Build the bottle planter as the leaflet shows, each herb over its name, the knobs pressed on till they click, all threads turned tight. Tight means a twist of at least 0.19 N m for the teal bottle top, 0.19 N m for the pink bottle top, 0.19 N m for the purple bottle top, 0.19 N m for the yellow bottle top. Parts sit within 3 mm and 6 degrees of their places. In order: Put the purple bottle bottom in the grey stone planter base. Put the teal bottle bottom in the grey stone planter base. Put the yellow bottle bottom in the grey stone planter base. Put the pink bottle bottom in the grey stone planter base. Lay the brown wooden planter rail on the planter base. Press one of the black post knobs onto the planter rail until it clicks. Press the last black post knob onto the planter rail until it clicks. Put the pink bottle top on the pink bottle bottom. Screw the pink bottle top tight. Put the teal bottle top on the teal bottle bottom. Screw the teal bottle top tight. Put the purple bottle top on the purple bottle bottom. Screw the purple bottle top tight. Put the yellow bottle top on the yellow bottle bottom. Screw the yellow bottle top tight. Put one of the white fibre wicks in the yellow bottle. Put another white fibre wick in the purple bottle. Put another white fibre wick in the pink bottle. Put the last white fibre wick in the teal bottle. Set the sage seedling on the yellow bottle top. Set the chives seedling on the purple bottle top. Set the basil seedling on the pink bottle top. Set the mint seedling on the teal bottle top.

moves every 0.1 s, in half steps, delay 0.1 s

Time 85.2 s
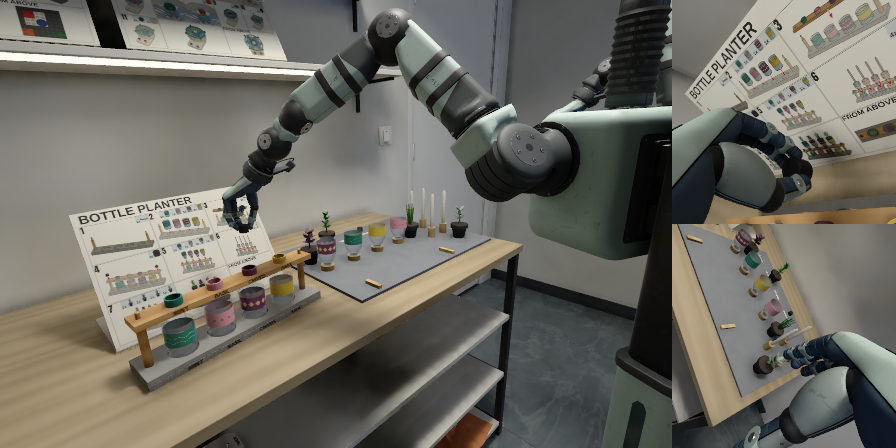C516 R654521496500600500409500540081t513490603i518589604m503590605r489590602e660447434 L444552435500600497598500481013t512474604i520449606m505447605r493472556e527465418

L451514408500478500500
L451514408500476500500
L451514408501476503500
L453516410499476502500
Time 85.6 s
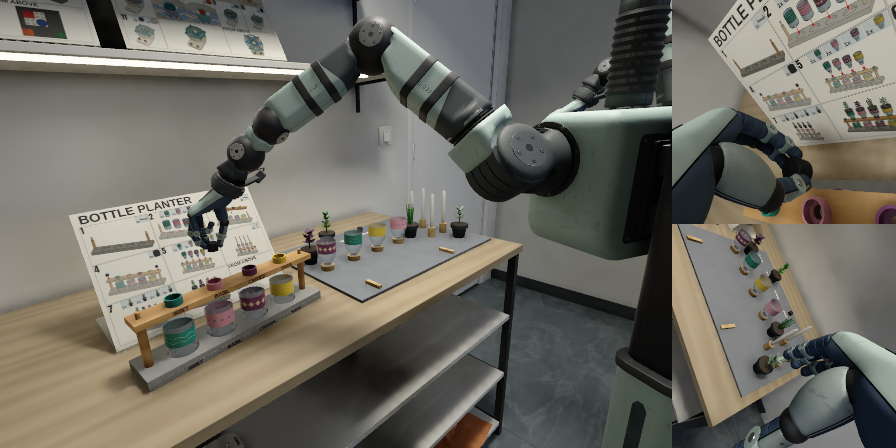C516 R654521496500600500409500540081t513490603i518589604m503590605r489590602e660447434 L433556416501600497600499499013t512474604i520449606m505447605r493472556e518469411

L451516408500476500500
L452516411500478500500
L452518411499478502500
L454518415499478502500
